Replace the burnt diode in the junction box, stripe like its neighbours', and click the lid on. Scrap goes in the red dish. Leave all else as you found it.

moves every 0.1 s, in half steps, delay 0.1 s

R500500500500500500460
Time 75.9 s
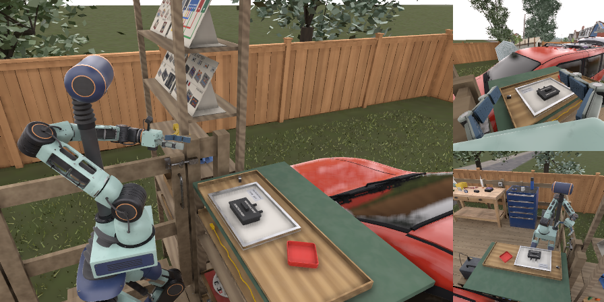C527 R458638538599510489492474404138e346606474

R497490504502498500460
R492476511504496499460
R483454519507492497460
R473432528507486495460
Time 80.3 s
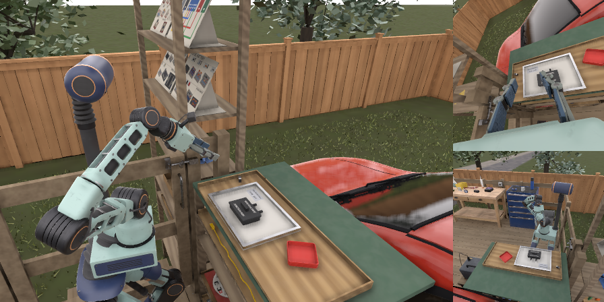C527 R485625489561562548550517415060e402625390

R546598506489504506500e500476512
R547598508487506506500e509464518
R545598509485506506500e516454527
R545600509485508506500e520442536
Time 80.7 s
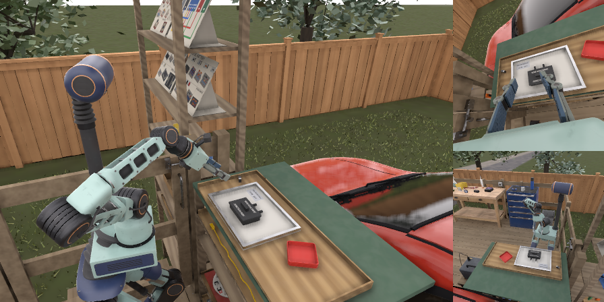C527 R495647490560569541547511412060e403620392

R545596509485508506500e527432545
R543594509485508506500e533424556
R535578508487506504500
R525554506491504503500
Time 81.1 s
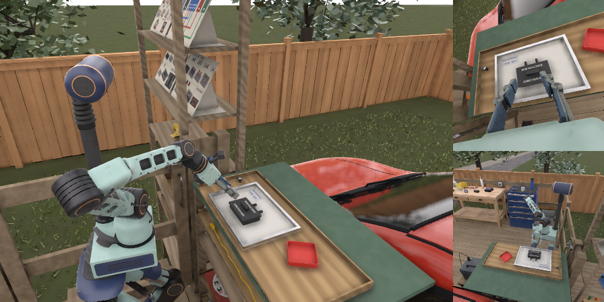C527 R505668493558576530542503409060e409607401

R518536503494504501500
R510518502
R504508501498502500500
hold
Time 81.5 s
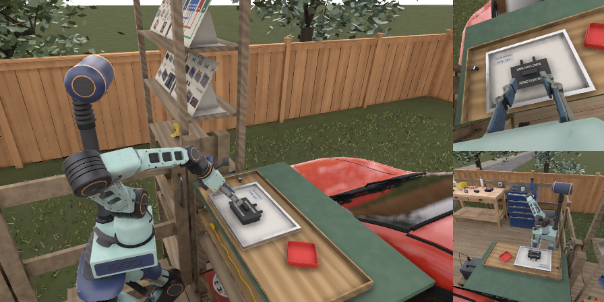C527 R508675494558578526540500409060e413598410

hold
hold
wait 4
R517514505
R535530510
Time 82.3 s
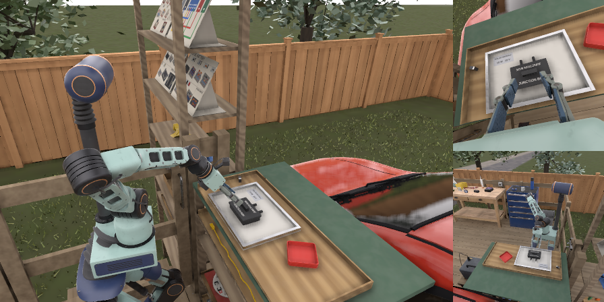C527 R508675494558578525540500408060e414597410

R542538515e543466548
R536538514
R531534511
R523528510500500500500
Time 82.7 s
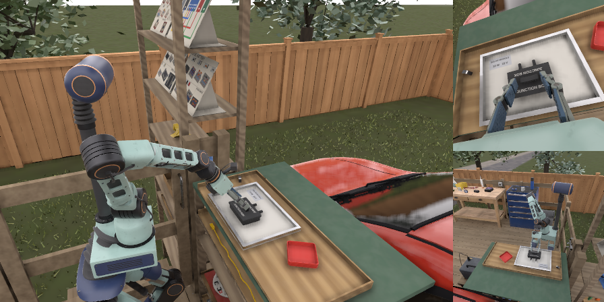C527 R516683496558578525540500408060e422590420

R512516504
R502506500
hold
hold
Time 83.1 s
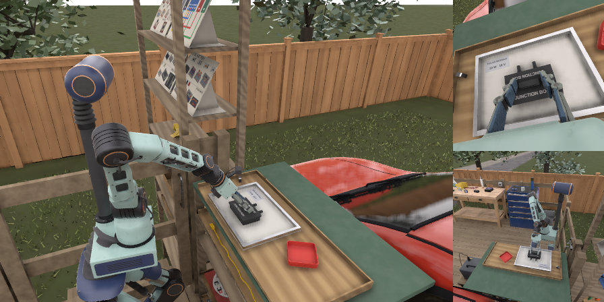C527 R519687497557578525540500408060e425587426

R500500500500500500460
R500500500500500500460
R500500500500500500460
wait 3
R500500500500500500460
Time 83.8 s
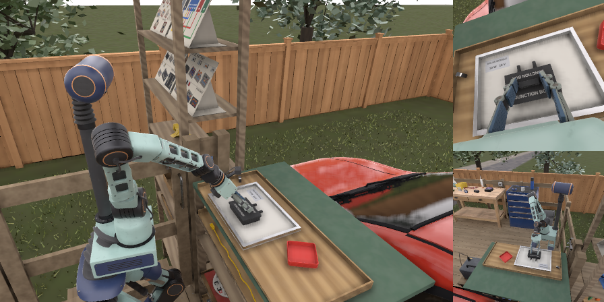C527 R519687497558578525540500408052e425587427

R500500498500500500490
R500498500500500500490
R500494500500500500490
R500486500
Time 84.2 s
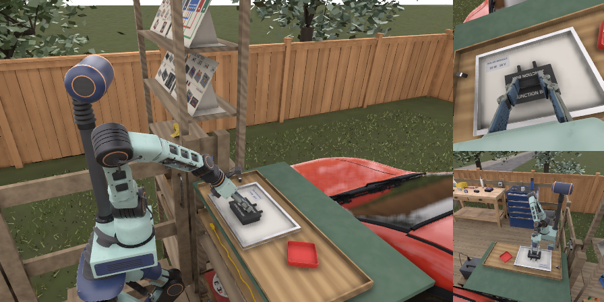C527 R519687498558578525540500408049e425587426

R500478500
R502482500
R502488500
hold
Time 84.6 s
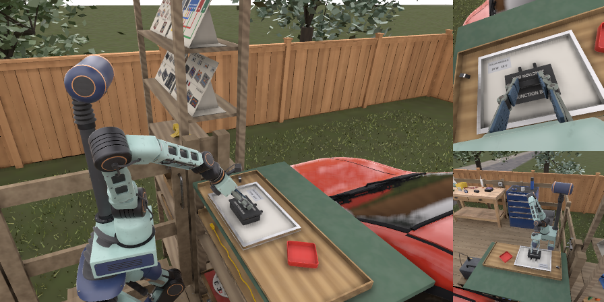C527 R519683498557578525540500408049e424589423

hold
R498500500
hold
R501500496
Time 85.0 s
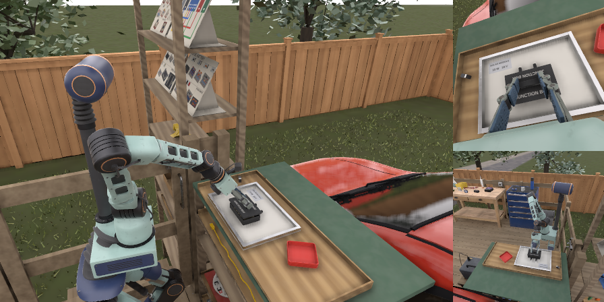C527 R519683498558578525540500408049e424589423

R508498479500504500500
R513496458500510500500
R519492434500516500500
R526490415498520500500e476514476
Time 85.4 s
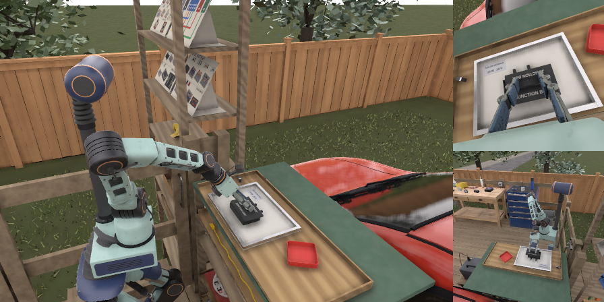C527 R521682491559578523536500407049e423590421

R530490406498524500500e475512478
R530492402500526500500
R528496401500524500500
R530498402498522500500
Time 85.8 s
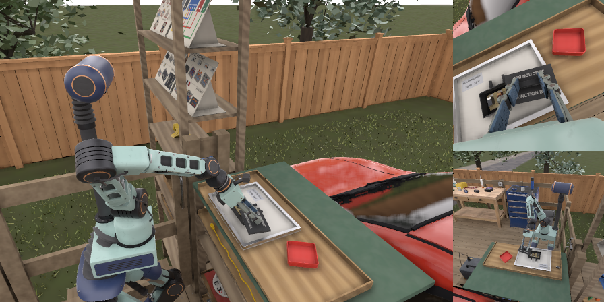C527 R527680470561578512519500402049e417593416

R530500402498524500500e490502496
R530502402498524498500
R529506399500524498500
R528510403500522500500
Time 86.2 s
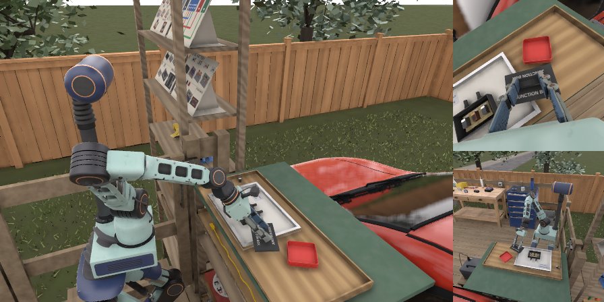C527 R533681448563578501502500400049e415594414

R523526423498518500500
R517540444498514500500e526498504
R509540471
R501534492
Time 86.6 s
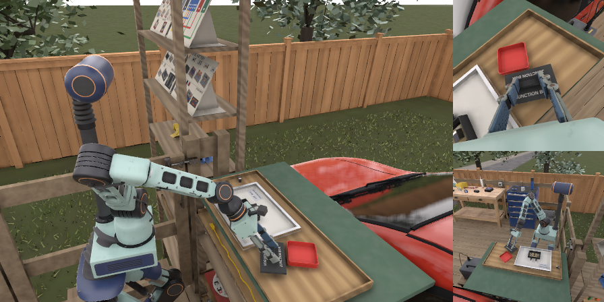C527 R538687433562578494490500401049e418595413

R498528502
R497520504
R500510502
hold
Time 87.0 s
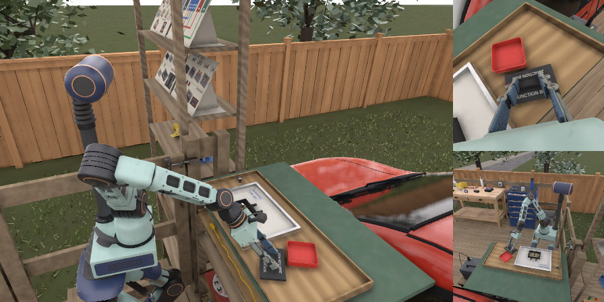C527 R538693433563578493489500401049e421595414

hold
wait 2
R500502500
R500504500
R500500500
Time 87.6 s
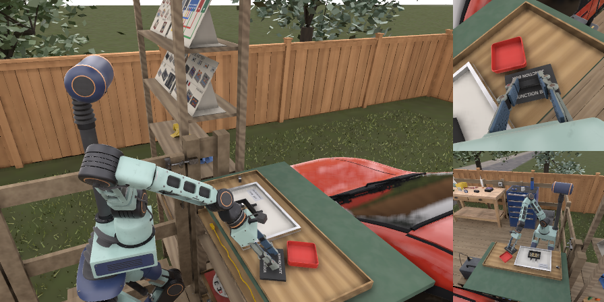C527 R538693433563578493490500401049e421595413

hold
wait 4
R500500500500500500510
R500500500500502500509
hold
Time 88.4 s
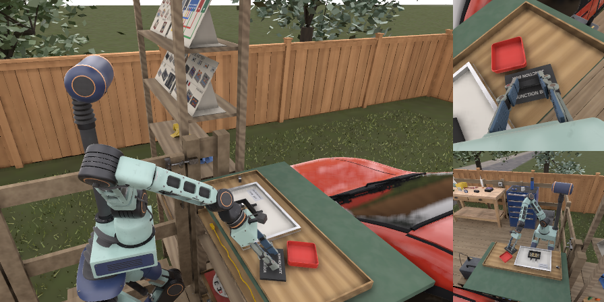C527 R538693433563578493489500401054e421595413

hold
hold
R500486500
R500464500
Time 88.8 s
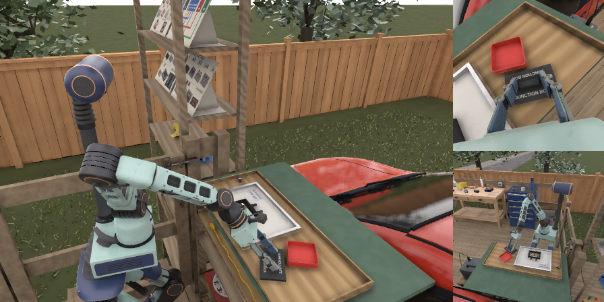C527 R538693433562578493489500401058e422595414

R491448515500496500500
R479442541500490500500
R467452567500482500500
R460472585500478500500
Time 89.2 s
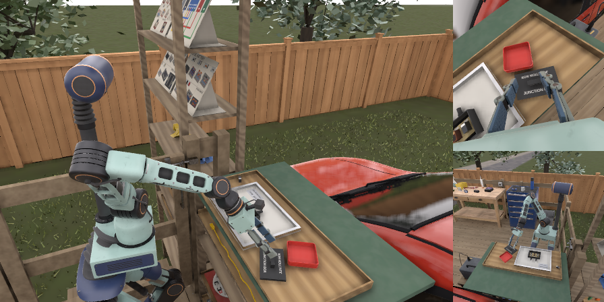C527 R535682439563578496494500400058e415594415

R456488594500478500500
R453494598500478500500e483506493
R454496596502476500500e488510486
R452500595502474500500e494510489
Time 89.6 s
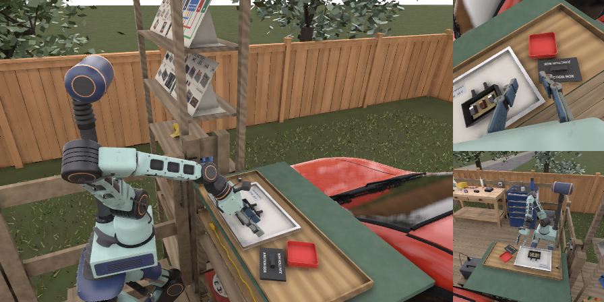C527 R525679459563578506510499401058e409593415

R454502596502476500500e501506492
R453504598502474500500e509504493
R454506592502474502500e514502498
R457508586500478502500e518498503
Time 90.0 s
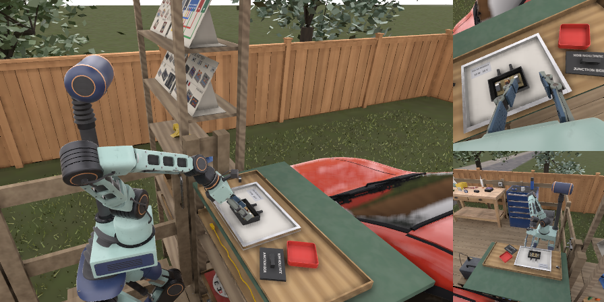C527 R515679480561578518529500404058e409594415

R469508568500484500500e520496503
R478506547502488500500e514498502
R488502524502492500500e506500499
Re503502496
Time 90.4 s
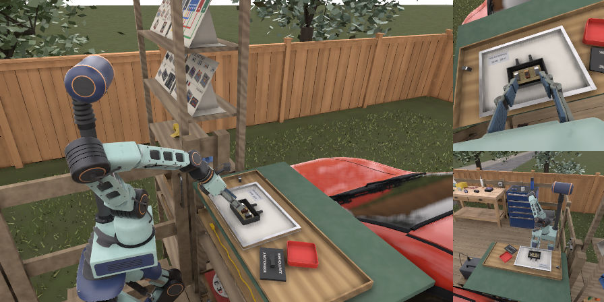C527 R509680493558578524539500408058e412593416

hold
hold
R500500500
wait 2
R510508504500500500463
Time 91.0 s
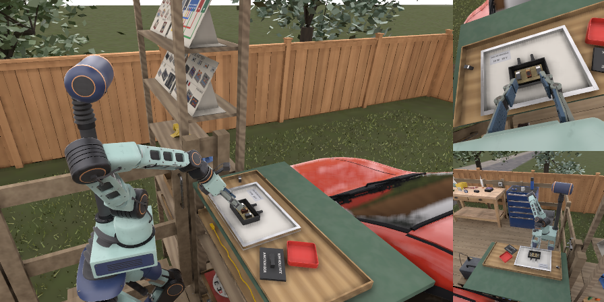C527 R509680493558578525540500408058e412593416

R517516507
R520520511500498502500
R521520510
R521520510
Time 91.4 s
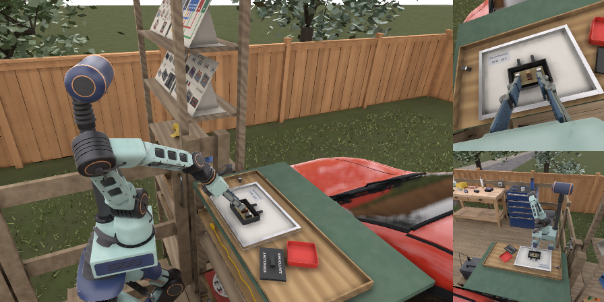C527 R512683494557578525540500408035e416590421

R521520510
R519522507
R517524507
R515522509
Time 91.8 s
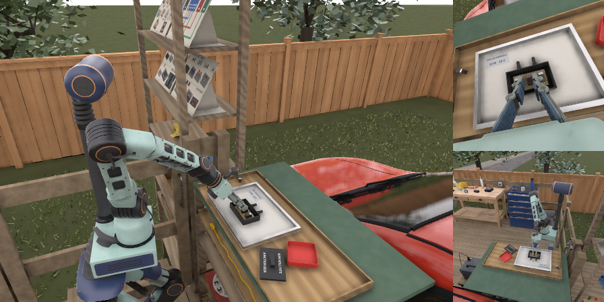C527 R516688496557578525540500409021e421584430

R513518506e513480555
R508510503e507490530
hold
hold
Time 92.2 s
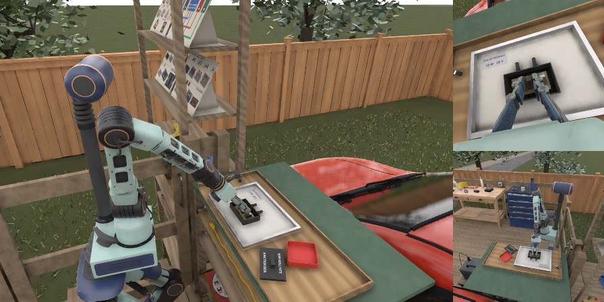C527 R519692498557578525540500409021e424580441

R500500500500500500479
hold
hold
hold
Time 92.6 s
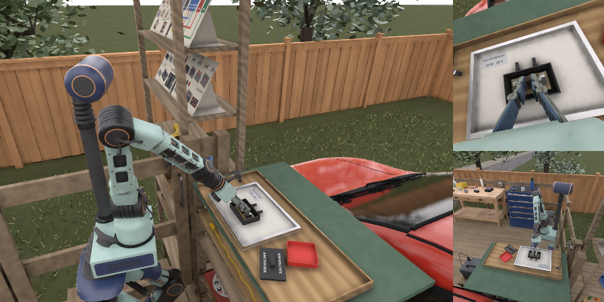C527 R519692498557578525540500409014e424580441

hold
hold
R500496500
R502476500
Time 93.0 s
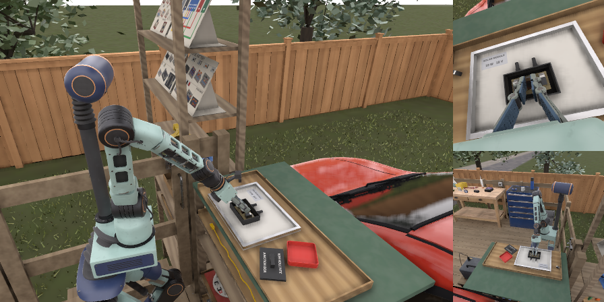C527 R519692498557578525540500409013e424580441

R505454497
R513442482502508500500
R526446468502516500500
R545466449500526500500
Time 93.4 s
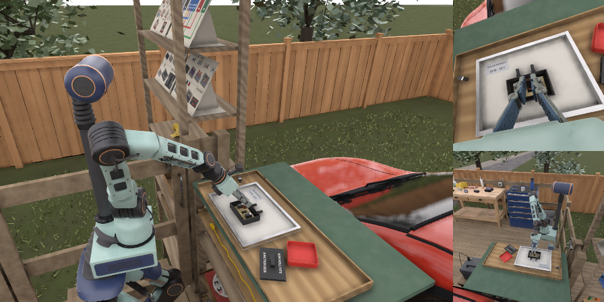C527 R521682495558578523537501407013e423586427

R560488433500534500500
R569498424498538498500e511474557
R570498420498538498500e520476560
R568502420500538500500e529480558
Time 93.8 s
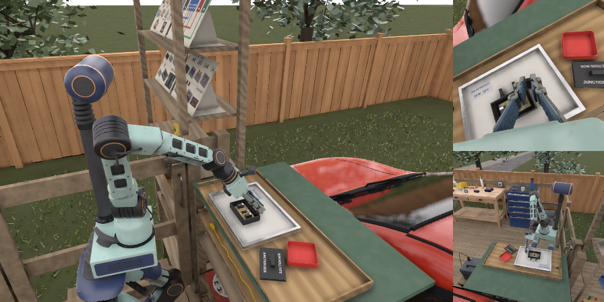C527 R534679480562578508513501401013e423584432

R568504420500538500500e540488549
R568506422498538498500e550498531
R565506426498538498500e557508511
R563510425498538500500
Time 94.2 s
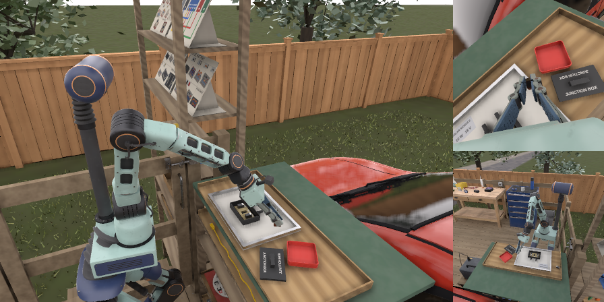C527 R548680463561578491485501401013e432582440

R563514425498538500500
R561516427498536498500
R557514435498532498500
R543510450500524498500
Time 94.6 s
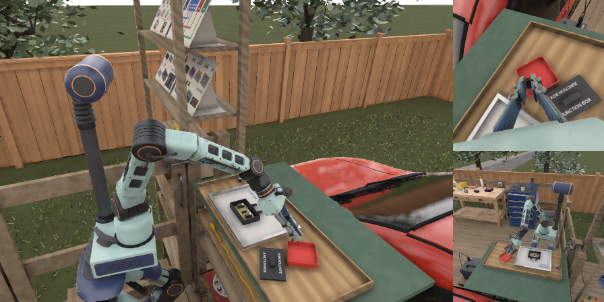C527 R562683447557578475459500409013e447588436

R528508468500516498500
R513502484498508500500
Re505500507
hold
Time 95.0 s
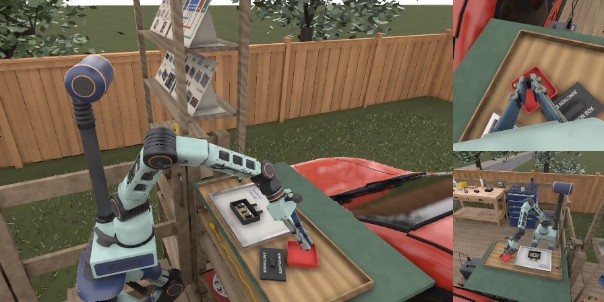C527 R567684441554578468449500414013e454593434

R500500502500500498500
hold
R500500500
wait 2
R500514500
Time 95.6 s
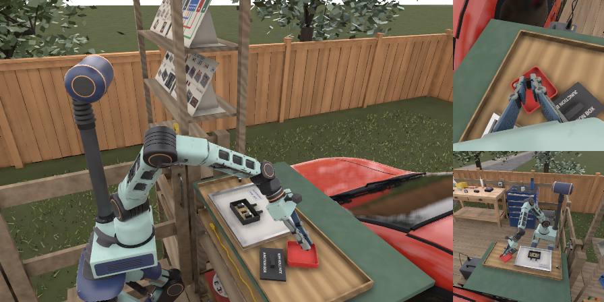C527 R567684441554578468449500414013e454593435

R500528500
R500532500
R498528502
R498522500
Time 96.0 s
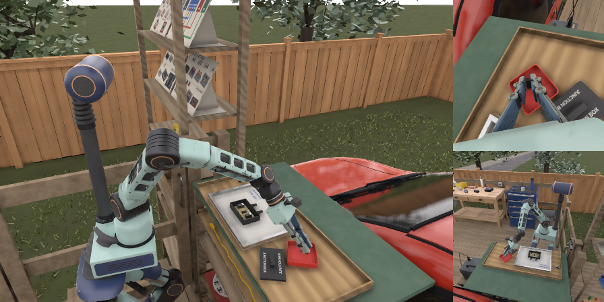C527 R567689441554578468449501414013e456594434

R500516500
R500508500
hold
R500500500
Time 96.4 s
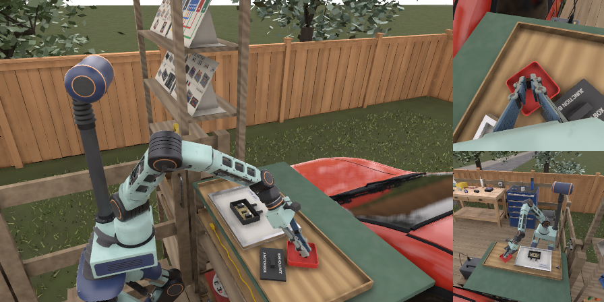C527 R567693441554578468449500414013e457595434

hold
R500500500500500500511
hold
hold
hold
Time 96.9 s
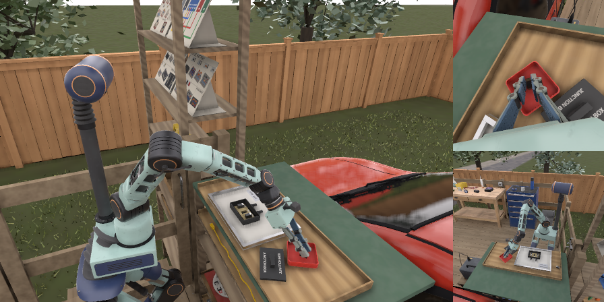C527 R567693441554578468449500414020e457595434

R500496500
R500476500
R500456502e480484509
R496444510500496500500e471476514
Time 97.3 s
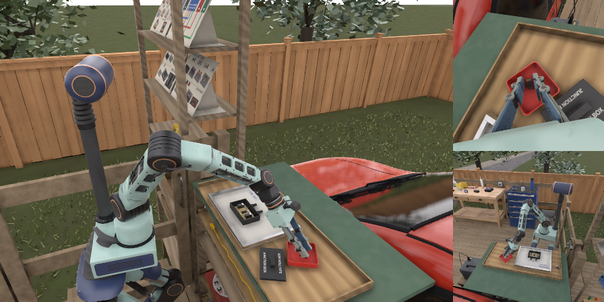C527 R567691441554578469449501414024e457595434

R492448523500488498500
R484464538499478492500
R479482551498470489500
R476490559498466489500
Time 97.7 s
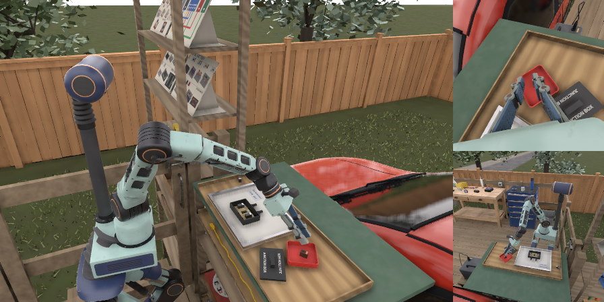C527 R565680446559576474457502410024e449589436

R475494563498466488500e455472527
R473496562498466488500e458474534
R473496564498464489500e461478530
R474496561500464490500
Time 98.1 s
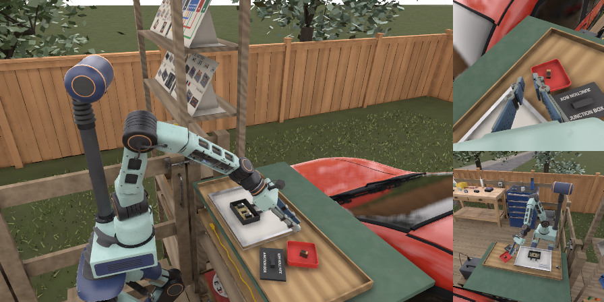C527 R559678460571569489482502402024e439583442

R471498562500464490500
R469502566500464490500
R471500566498464489500
R476496561497464493500
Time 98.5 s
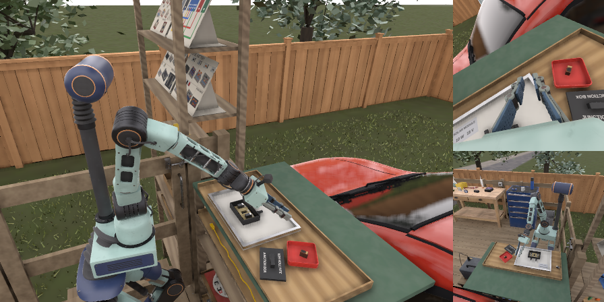C527 R553678474577564508510501400024e433582441

R473498564496464499500
R471500562495464503500
R471502562493464505500
R474502561493464505500
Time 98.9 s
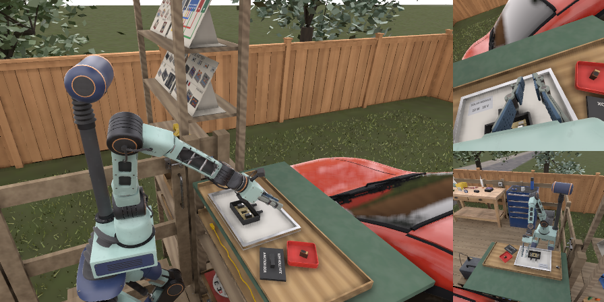C527 R547677488573563527536498407024e431583437

R473502564493462505500
R471502564493464507500
R471504564493464507500
R471504564493464507500
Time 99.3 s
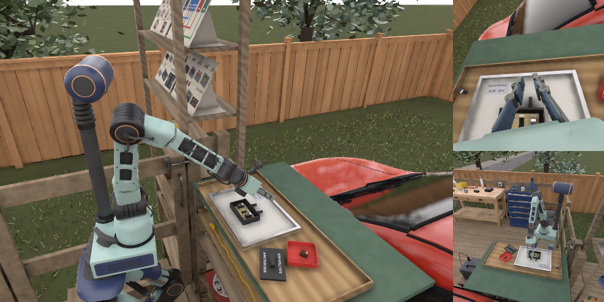C527 R541678501561568541560495420024e431580448

R472504560493464505500
R469502564493464505500
R469504562493464507500
R471504562493464507500
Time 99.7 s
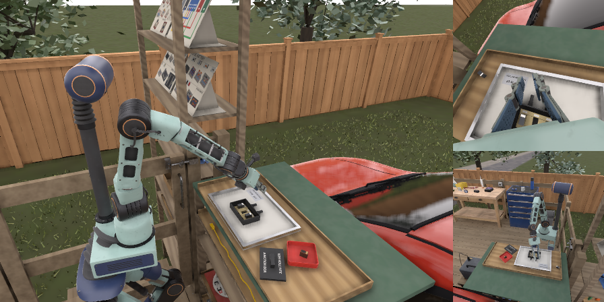C527 R535679515545573552579494439024e434579453

R471504562495464507500
R471502562495464505500
R471504562493464505500
R472504560493466505500
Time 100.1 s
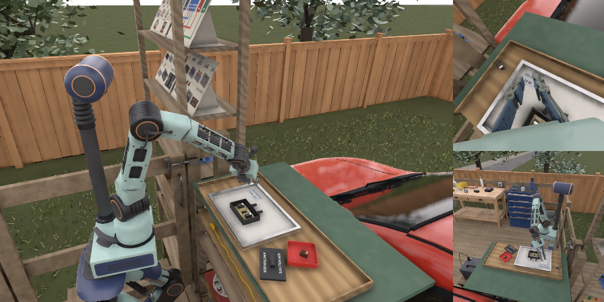C527 R528679529526577558593495464024e442581454

R472504560493464505500
R472502560493464507500
R474502559493468507500e556526507
R479502543495476503500
